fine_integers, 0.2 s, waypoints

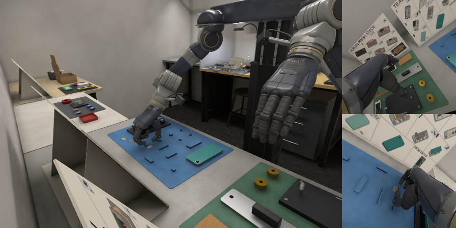R 512 -118 16, 0 0 -100, 99 -13 0, 11, tips 18 28 107, 18 66 108, 6 43 74, -10 40 66, -21 39 60. L 430 268 192, 0 0 -100, -100 0 0, 96, tips 15 12 123, 21 -106 124, 4 -106 125, -13 -107 122, -28 -104 102. Base. Camera 836 436 386, -57 -73 -38, -77 63 -5
51211,-11769,1585,-23656,-20659,6,1141,1772,2832,10679,1754,6610,10800,610,4336,7435,-1001,3995,6619,-2091,3911,5974,42969,26843,19242,22196,-22193,-10,9600,1506,1201,12308,2110,-10568,12423,400,-10622,12529,-1254,-10690,12154,-2814,-10437,10222,0,0,0

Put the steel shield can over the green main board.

51224,-11801,130,-23743,-20553,23,1159,1779,2813,10681,1777,6543,10824,603,4338,7412,-1006,3996,6573,-2056,3914,5982,42959,26836,19247,22206,-22202,-1,9600,1506,1199,12309,2109,-10566,12423,400,-10620,12530,-1254,-10690,12154,-2814,-10437,10222,-21,-9,0
